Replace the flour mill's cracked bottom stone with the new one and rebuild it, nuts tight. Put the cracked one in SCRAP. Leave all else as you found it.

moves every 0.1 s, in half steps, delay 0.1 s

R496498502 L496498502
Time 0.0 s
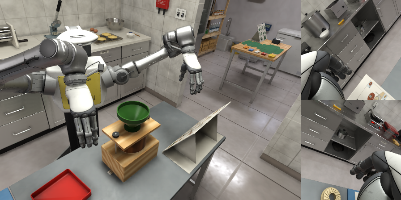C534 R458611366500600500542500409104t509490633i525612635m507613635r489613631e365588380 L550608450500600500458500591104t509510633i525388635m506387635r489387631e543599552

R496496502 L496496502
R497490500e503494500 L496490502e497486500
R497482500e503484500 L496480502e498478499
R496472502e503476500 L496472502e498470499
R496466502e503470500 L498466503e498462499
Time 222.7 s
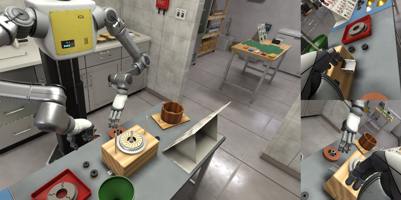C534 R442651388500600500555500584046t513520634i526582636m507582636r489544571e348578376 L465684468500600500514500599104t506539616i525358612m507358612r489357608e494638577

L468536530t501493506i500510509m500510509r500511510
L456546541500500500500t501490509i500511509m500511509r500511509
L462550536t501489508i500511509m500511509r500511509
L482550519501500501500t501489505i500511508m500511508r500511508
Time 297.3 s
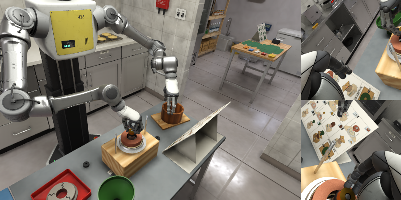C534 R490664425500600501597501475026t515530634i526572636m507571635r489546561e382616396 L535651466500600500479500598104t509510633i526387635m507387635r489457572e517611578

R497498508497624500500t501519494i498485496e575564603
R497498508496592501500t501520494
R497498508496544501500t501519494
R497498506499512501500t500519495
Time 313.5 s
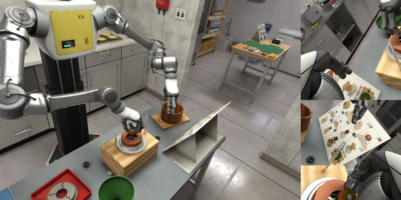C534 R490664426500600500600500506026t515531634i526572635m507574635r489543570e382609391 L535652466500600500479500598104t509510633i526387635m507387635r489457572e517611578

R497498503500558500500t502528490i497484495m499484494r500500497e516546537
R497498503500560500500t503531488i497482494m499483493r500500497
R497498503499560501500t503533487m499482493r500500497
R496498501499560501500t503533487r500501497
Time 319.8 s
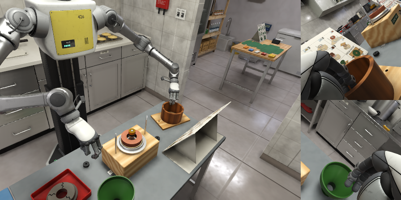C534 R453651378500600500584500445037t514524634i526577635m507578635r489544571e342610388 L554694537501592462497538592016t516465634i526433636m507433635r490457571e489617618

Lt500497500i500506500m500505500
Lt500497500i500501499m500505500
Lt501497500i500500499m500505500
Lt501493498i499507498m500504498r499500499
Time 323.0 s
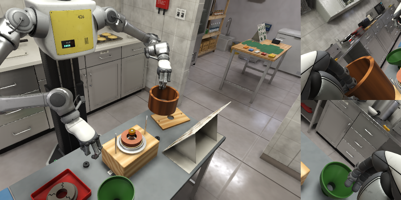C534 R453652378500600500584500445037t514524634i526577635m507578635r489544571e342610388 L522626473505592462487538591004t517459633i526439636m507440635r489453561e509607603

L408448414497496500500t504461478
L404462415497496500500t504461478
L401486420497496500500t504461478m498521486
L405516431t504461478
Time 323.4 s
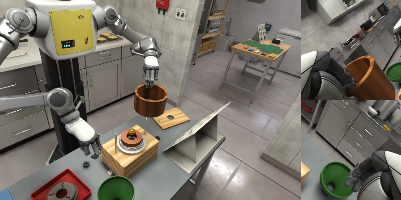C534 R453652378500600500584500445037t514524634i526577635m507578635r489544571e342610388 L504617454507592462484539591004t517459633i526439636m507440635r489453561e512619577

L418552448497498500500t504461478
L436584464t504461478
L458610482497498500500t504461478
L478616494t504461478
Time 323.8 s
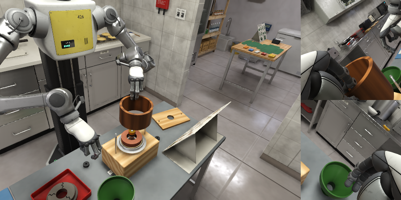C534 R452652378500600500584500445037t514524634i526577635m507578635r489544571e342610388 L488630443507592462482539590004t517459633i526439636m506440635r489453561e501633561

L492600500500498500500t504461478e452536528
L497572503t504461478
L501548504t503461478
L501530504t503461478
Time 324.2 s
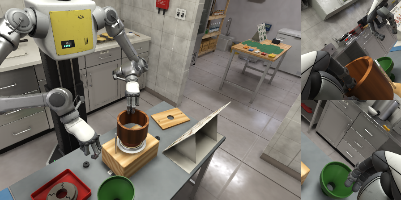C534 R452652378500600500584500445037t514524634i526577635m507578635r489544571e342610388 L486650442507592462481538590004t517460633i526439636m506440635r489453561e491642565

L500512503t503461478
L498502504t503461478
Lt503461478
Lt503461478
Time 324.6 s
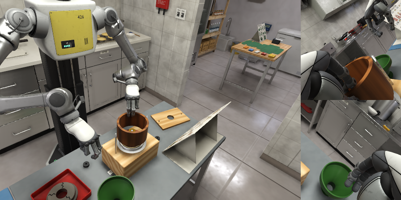C534 R452652378500600500584500445037t514524634i526577635m507578635r489544571e342610388 L486653442507592462481539590004t517460633i526439636m506440635r489453561e488643567

Lt503461478
Lt503461478
L501496504t503461478
L501498504t503461478
Lt502461478
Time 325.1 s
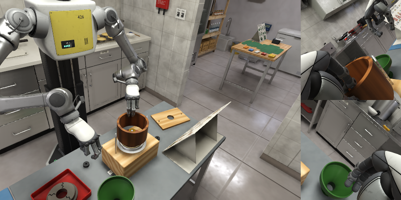C534 R452652378500600500584500445037t514524634i526577635m507578635r489544571e342610388 L486653443507592462481539590004t517460633i526439636m506440635r489453561e488643567

Lt502461478
L500496503t502461478
Lt502461479
L499498501t502461479i494526487
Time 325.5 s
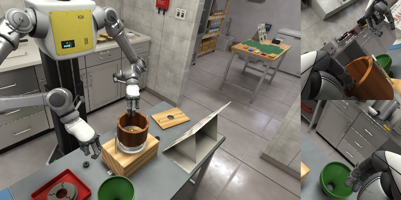C534 R452652378500600500584500445037t514524634i526577635m507578635r489544571e342610388 L487653443507592462481539590004t517460633i526439636m506440635r489453561e488643568

L497504503496500498500t502461479
L496508501t502461479
L496508501496500498500t502461479
L496508501t502461479
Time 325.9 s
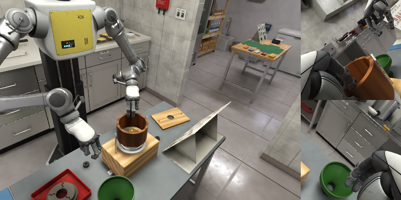C534 R452652378500600500584500445037t514524634i526577635m507578635r489544571e342610388 L486654442508592461481540590004t517460633i527439636m506440635r489453561e487644568

L497510503t502461479
L498510504t502461479
L500508503499500499500t502461478
L500508503t502461478
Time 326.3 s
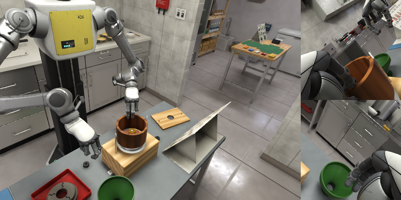C534 R452652378500600500584500445037t514524634i526577635m507578635r489544571e342610388 L486657442508592461481540590004t517460633i527439636m506440635r489453561e485645569

L500508503t502461478
L500508503t501461479
L499508501t501461479
L497508503t501461479
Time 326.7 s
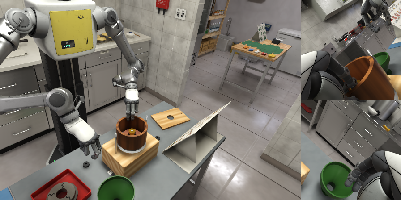C534 R452652378500600500584500445037t514524634i526577635m507578635r489544571e342610388 L486659442509591460481540590004t517460633i527439636m506440635r489453561e484646570

L498508504t501461479
L500508503t501461479
L500508503t501461479
L500510503t501461479
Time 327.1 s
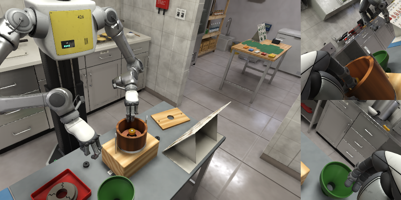C534 R452652378500600500584500445037t514524634i526577635m507578635r489544571e342610388 L486662442509591460481541590004t517460633i527439636m506440635r489453561e483646570

L500510503t501461479
L497508503t501461479
L497506503t501461479i493526487
Lt501461479m499521487
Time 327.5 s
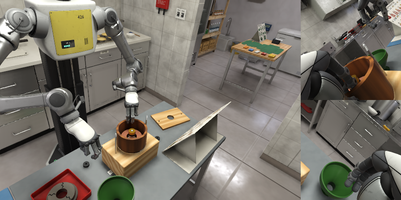C534 R452652378500600500584500445037t514524634i526577635m507578635r489544571e342610388 L486664442509591460481540590004t517460633i527439636m506440635r489453561e482647571

Lt501461479
Lt501461479
Lt501461479
L499500501t500473488i496518492m499514492
Lt500493498i499504499m500503499
L500498503t500501500i500499500m499500500
Lm499500500
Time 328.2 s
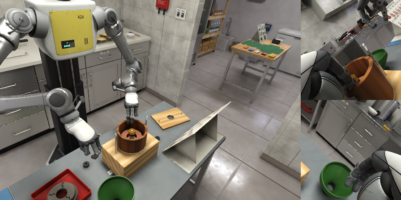C534 R452652378500600500584500445037t514524634i526577635m507578635r489544571e342610388 L486665442509591460481541589006t517461633i526438636m508439636r489453561e481647571

Li500500499m500500499
Lt500500499i500500499m500500499
L500492503t500503499i500497499m500497499
L500474503t499507500i500492499m500492499r500502504
L499454501t498511501i499489500m500488500r500501506
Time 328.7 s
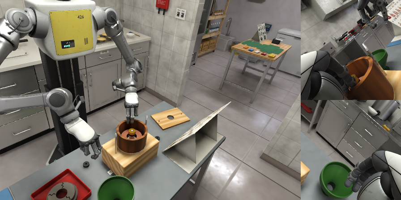C534 R452652378500600500584500445037t514524634i526577635m507578635r489544571e342610388 L486664442509591460481541589011t516463633i526435636m507437635r489453561e481647571

L499442501t498511501i500490500m500488500r500501506
L501444507t498511501i500491501m500490501r500501506
L509454516503500500500t498510500i500491500m500491500
L520472533504498502500t498510500i500490500m500490500r500501503e535474519
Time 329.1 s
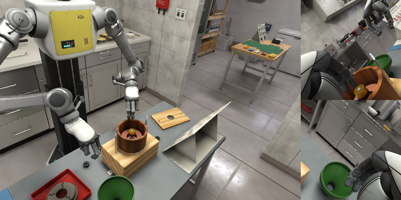C534 R452652378500600500584500445037t514524634i526577635m507578635r489544571e342610388 L486654443509591460481541589036t514476634i526423635m507423635r489455568e486645569

L539494559504496502500t498511500i500490500m500489500r500501502
L556514580507494502500t498509500i500491500m500490500
L565528593510492502500
L568538596511490503500
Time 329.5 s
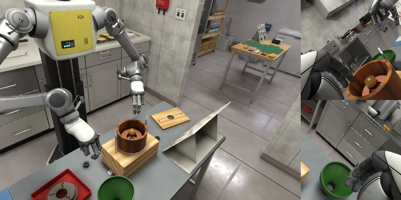C534 R452652378500600500584500445037t514524634i526577635m507578635r489544571e342610388 L494652453509593464479537590062t512489634i526410636m507410635r489457571e491639579

L565544595511490503500
L565548593513490505500
L565550593514488503500
L565552593514488503500
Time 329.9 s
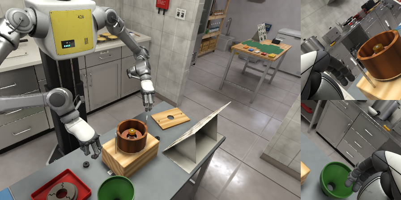C534 R452651378500600500584500445037t514524634i526577635m507578635r489544571e342610388 L508661474508596472471529591067t512491634i526408636m507407635r489457571e492630598

L564554591515488505500
L564556591514488506500
L565556590514486506500
L562560590514488506500e507460534
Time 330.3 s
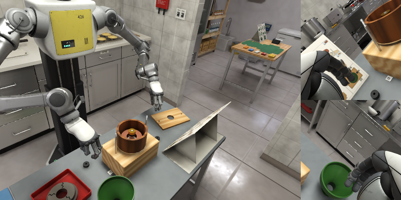C534 R452651378500600500584500445037t514524634i526577635m507578635r489544571e342610388 L522673493507598482463519591067t512491634i526408636m507407635r489457571e492621611

L562560587514488506500e511462526
L561562585513488505500e508470520
L560566584511490503500
L555570582511490503500
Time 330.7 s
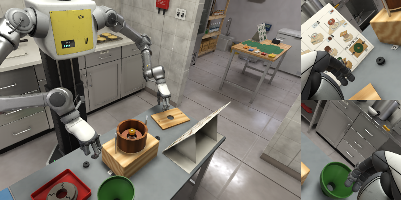C534 R453651378500600500584500445037t514524634i526577635m507578635r489544571e342610388 L535686512503600492454508588067t512491634i526408636m507407635r489457571e493613618

L550570574510492505500
L539568559508494503500
L524554535
L509538516503498500500
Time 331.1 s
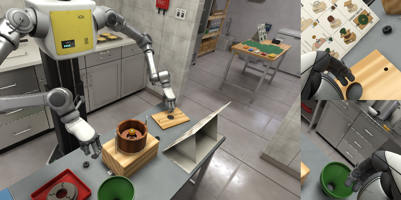C534 R453651378500600500584500445037t514524634i526577635m507578635r489544571e342610388 L546701527500600499449501586067t512491634i526408636m507407635r489457571e495611618

L500518506
hold
hold
hold
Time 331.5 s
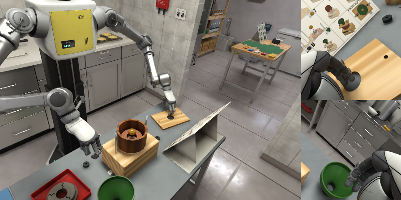C534 R453651378500600500584500445037t514524634i526577635m507578635r489544571e342610388 L547707530500600500448500586067t512491634i526408636m507407635r489457571e494614616

hold
L499498499
L497498497
L496498498
hold
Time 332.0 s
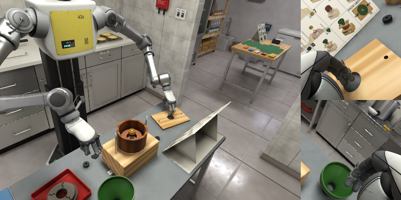C534 R453652378500600500584500445037t514524634i526577635m507578635r489544571e342610388 L547707529500600500448500586067t512491634i526408636m507407635r489457571e494614616

hold
L499510501
L499522501
L499528501
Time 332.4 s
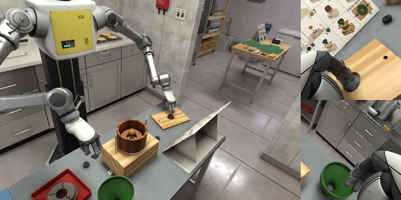C534 R453651378500600500584500445037t514524634i526577635m507578635r489544571e342610388 L547708529500600500448500586067t512491634i526408636m507407635r489457571e494614616

L500524500
L499514499
L497504500
hold
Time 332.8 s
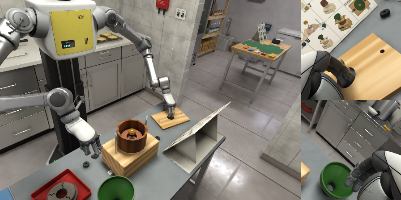C534 R453652378500600500584500445037t514524634i526577635m507578635r489544571e342610388 L547713529499600500448500586067t512491634i526408636m507407635r489457571e493618614

hold
Lt500497500i500501500m500502500
Lt501494500i500505500m500505500
hold
Lt501495500i500505500m500505500
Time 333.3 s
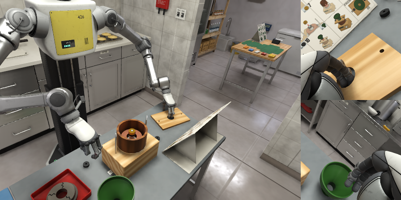C534 R453651378500600500584500445037t514524634i526577635m507578635r489544571e342610388 L547713529500600500448500586063t512488634i526409636m507409635r489457571e493618614

Lt501496500i500505500m500505500
Lt500501500i500505500m500505500
Li500505500m500505500
Lt500499500i500501500m499500500
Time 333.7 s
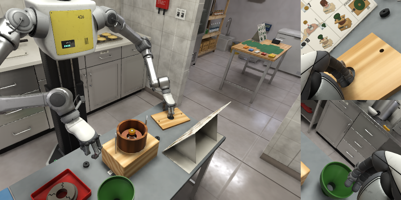C534 R453651378500600500584500445037t514524634i526577635m507578635r489544571e342610388 L547713529500600500448500586053t513485634i526416636m507415635r489457571e493618614

Lt502479497i499507499m500506498r500500498
Lt504461491i498515497m500514496r500500497
Lt505452483i498523494m499522492r500500497
Lt505455484i498524494r500500497
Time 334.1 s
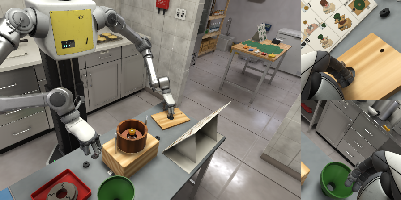C534 R453651378500600500584500445037t514524634i526577635m507578635r489544571e342610388 L547713529500600500448500586049t513482634i525417636m507417635r489457570e493618614

Lt505453483i498526493m499525492r500500497
Lt505454483r500500497
Lt505453483r500499497
L497496500t505453483r500499497
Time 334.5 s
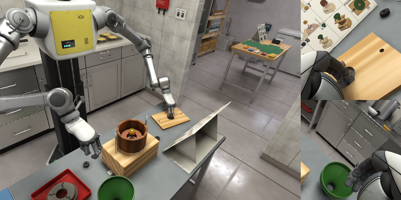C534 R453651378500600500584500445037t514524634i526577635m507578635r489544571e342610388 L547713529500600500448500586048t513481634i526417635m507417635r489457566e493618614

L497486500t505453483r500499497
L499474501t505453483r500499497
L500464500t505453482
L499458499t505453482r500499499
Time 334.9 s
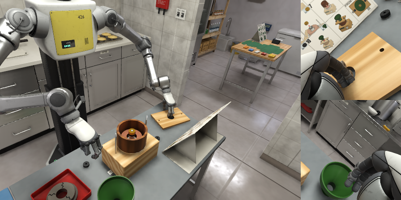C534 R453652378500600500584500445037t514524634i526577635m507578635r489544571e342610388 L547711529500600500448499586048t513481634i526418635m507417635r489455562e493616615

L496442493t505453482r500498499
L495426483499498499500t505453482
L491412467499496499500t505453482
L487408451499496501500t505453482
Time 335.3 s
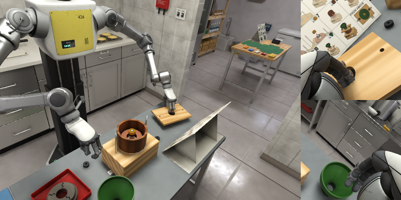C534 R453651378500600500584500445037t514524634i526577635m507578635r489544571e342610388 L547700528500600500448500585048t513481634i526417635m507417635r489453560e495611618

L483406441499496501500t505453482
L481410436500496500500t505453482
L478414433499494499500t505453482
L477418431499494499500t505453482
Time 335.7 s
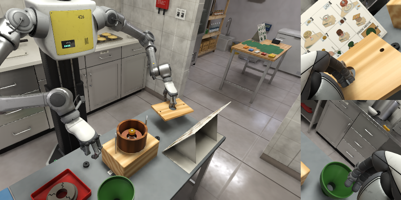C534 R453652378500600500584500445037t514524634i526577635m507578635r489544571e342610388 L544681516500600500445500584048t513481634i526417635m507417635r489453560e499607617

L471420428499494501500t505453482
L467422427499494501500t505453482
L463428425500494500500t505453482
L461432424499494499500t505453482
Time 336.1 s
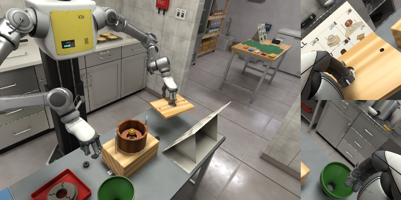C534 R453651378500600500584500445037t514524634i526577635m507578635r489544571e342610388 L539665501499600500441500581048t513481634i526417635m507417635r489453560e505608609

L457434422499494499500t505453482
L453436421500494500500t505453482e532518415
L450440421500494500500t505453482e530518406
L447444421499494499500t505453482e524520400
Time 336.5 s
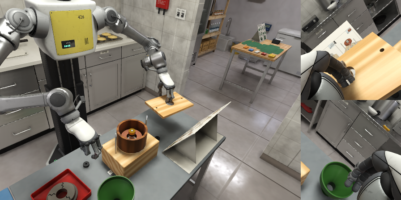C534 R453651378500600500584500445037t514524634i526577635m507578635r489544571e342610388 L530652485500600500437500578048t513481634i526417635m507417635r489453560e511613593

L442450420499494499500t505453482
L439454420499494501500t505453482
L435460422499494501500t505453482
L432466424500494500500t505453482
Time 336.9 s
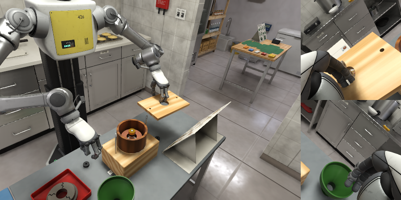C534 R453652378500600500584500445037t514524634i526577635m507578635r489544571e342610388 L519642468499600500433500575048t513481634i526417635m507417635r489453560e514617572

L427474426t505453482
L423480427499496499500t505453482
L419488428499494499500t505453482e476512393
L417496432t505453482e471510399
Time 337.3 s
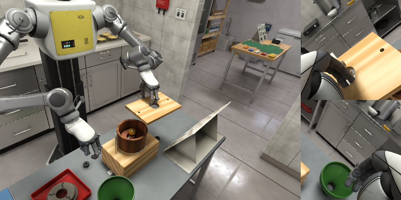C534 R452652378500600500584500445037t514524634i526577635m507578635r489544571e342610388 L504637452499600500430500572048t513481634i526417635m507417635r489453560e512621548

L417510438499496499500t505453482e462514410
L418522445t505453482e456520424
L432534460497498500500t505453482e461520449
L453542476499498501500t505453482e468520475
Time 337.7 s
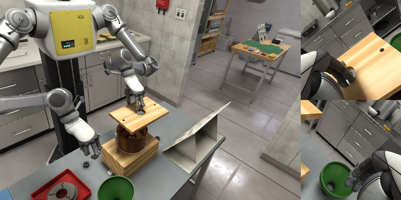C534 R452652378500600500584500445037t514524634i526577635m507578635r489544571e342610388 L487639438500600500428500569048t513481634i526417635m507417635r489453560e504625528

L478540491t505453482e480516497
L494528500t505453482e491510505
L501514504t505453482e498504507
Lt505453482
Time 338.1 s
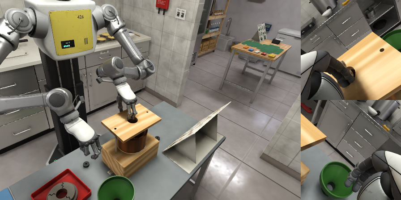C534 R452652378500600500584500445037t514524634i526577635m507578635r489544571e342610388 L480647434499600500427499569048t513481634i526417635m507417635r489453560e500628526

Lt505453482
L498496504499500499500t505453482
Lt505453482
Lt505453482
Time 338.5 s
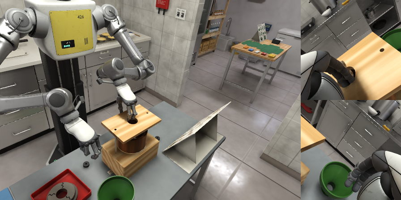C534 R452652378500600500584500445037t514524634i526577635m507578635r489544571e342610388 L480648434499600500427500569048t513481634i526417635m507417635r489453560e500628526

L500502503t505453482
L500506503500498497500t505453482m499525491
L500508506t505453482
L500508506500498497500t505453482
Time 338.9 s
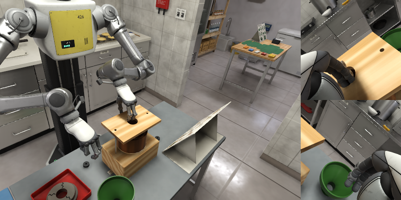C534 R452652378500600500584500445037t514524634i526577635m507578635r489544571e342610388 L481649434500600500427500568048t513481634i526417635m507417635r489453560e499629526

L498508504t505453482
L498508504500500497500t505453482
L498508504t505453482
L500508503499500499500t505453482
